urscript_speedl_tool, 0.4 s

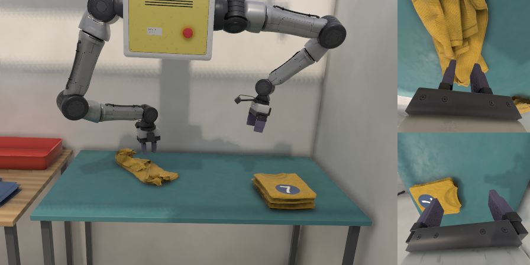R 265 412 1510, -17 98 -3, -17 0 99, 94. L -198 557 1535, 5 100 4, 91 -6 40, 32. Base. Camera 668, 1 29 96, 100 -5 0

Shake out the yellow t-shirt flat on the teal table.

speedl(in_tool([0.000, 0.000, 0.000, 0.00, 0.00, 0.00]), a=5) # right
rq_move(0) # right
speedl(in_tool([-0.021, -0.074, 0.029, 0.12, -0.03, -0.60]), a=5) # left
rq_move(167) # left
set_base([0.000, 0.000, 0.000])
